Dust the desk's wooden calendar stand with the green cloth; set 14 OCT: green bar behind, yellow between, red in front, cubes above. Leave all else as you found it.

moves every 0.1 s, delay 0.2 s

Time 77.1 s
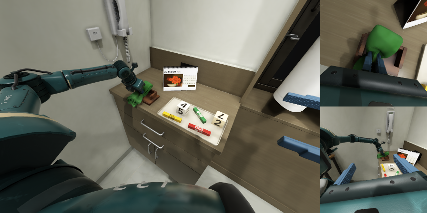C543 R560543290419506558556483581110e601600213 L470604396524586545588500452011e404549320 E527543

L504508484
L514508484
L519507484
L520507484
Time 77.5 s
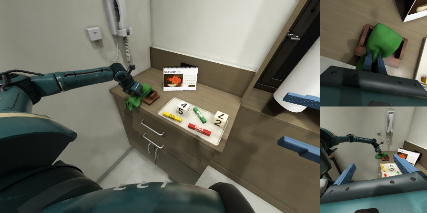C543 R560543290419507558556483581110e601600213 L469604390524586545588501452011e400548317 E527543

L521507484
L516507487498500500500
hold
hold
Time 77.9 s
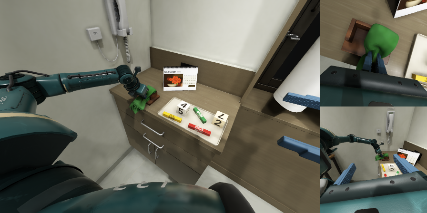C543 R560543290419507558556483581110e601600213 L476604385523586545588501452011e402549318 E527543

hold
hold
hold
hold
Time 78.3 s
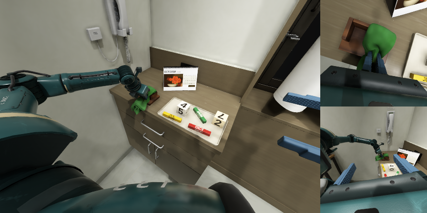C543 R560543290419507558556483581110e601600213 L477604384524586545588501452011e402549319 E527543

hold
L502505498
L501491499
L501475500
L504458501
L511453500
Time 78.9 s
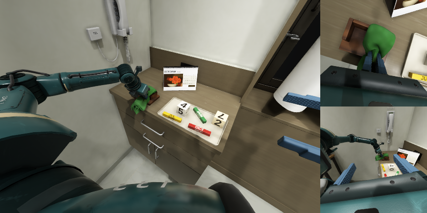C543 R560543290419507558556483581110e601600213 L477602383523587543588500452011e402549318 E527543

L528466499501501499500
L544483497502502499500e527497519
L553493496503502499500
L555495496503502498500
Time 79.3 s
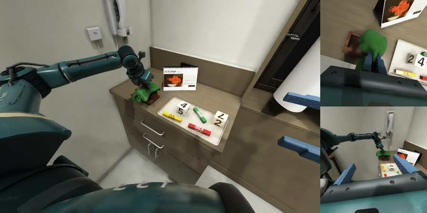C543 R560543290419507558556483581110e601600213 L483587383525587543587500451011e405546322 E527543

L555497495502502498500
L555496496502502498500
L555496496503503498500
L555497496503503498500
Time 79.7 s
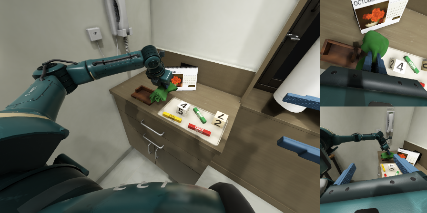C543 R560543290419507558556483581110e601600213 L509585381528585545585500448011e421547330 E527543

L554497495502503498500
L555497495502503498500
L554496495503503498500e544498503
L555496495503502498500e545495500
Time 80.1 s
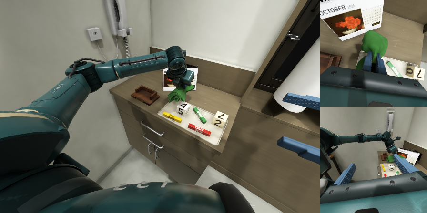C543 R560543290419507558556483581110e601600213 L532583379532583546583499444011e440548335 E527543

L555495496503502497500
L555496496502503498500
L554497496502503498500
L554497495503503498500
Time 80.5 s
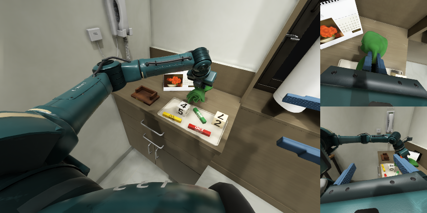C543 R560544290419507558556483581110e601600212 L555582378536580548581499442011e460546335 E527543

L554499495503503498500
L553503496503504498500
L543516498502503498500
L531529500
